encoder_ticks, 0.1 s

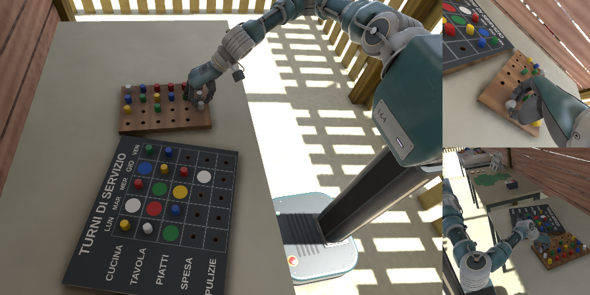R joints 20 78 -34 119 49 -56 44, 478 -312 53, -1 0 -100, 100 1 -1, 20, tips 15 29 124, 24 64 126, 6 65 125, -10 40 66, -21 39 59. Torso joints 658. Base. Camera 574 315 715, -16 -55 -82, -98 18 7
2277,2934,1666,3407,2604,1414,2551,20,15,29,124,24,64,126,6,65,125,-10,40,66,-21,39,59,658,0,0,2048

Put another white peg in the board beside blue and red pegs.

2267,2927,1661,3402,2588,1424,2556,12,15,32,124,24,60,125,6,61,125,-10,40,66,-21,39,59,658,0,0,2048
